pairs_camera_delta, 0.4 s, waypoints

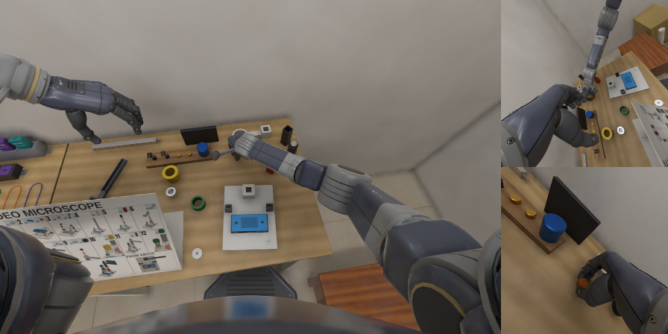R -58 -47 898, -1 49 87, -33 -82 46, 13, tips 16 32 124, 23 60 125, 6 61 125, -9 40 59, -21 40 53. L -290 -73 480, 0 49 87, -93 31 -18, 69, tips 15 -5 125, 21 -89 126, 4 -89 125, -12 -90 122, -27 -89 109. Base. Head 0 60. Camera 773, 0 -49 -87

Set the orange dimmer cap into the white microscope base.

R: position x=+4 y=-8 z=-36 rotation rx=-0.1 ry=-0.9 rz=-1.7 grip=-13 thumb thumb_x=+2 thumb_y=+26 thumb_z=-10 index index_x=-2 index_y=-13 index_z=-5 middle middle_x=-1 middle_y=-13 middle_z=-6 ring ring_x=-1 ring_y=+2 ring_z=-3 little little_x=+0 little_y=+1 little_z=-1 | L: rotation rx=+0.0 ry=-0.1 rz=+0.0 grip=+1 thumb thumb_x=+0 thumb_y=+0 thumb_z=+0 index index_x=+0 index_y=+1 index_z=+0 ring ring_x=+0 ring_y=+0 ring_z=+0 little little_x=+0 little_y=+0 little_z=+0 | head pan=+0.1 tilt=-0.1
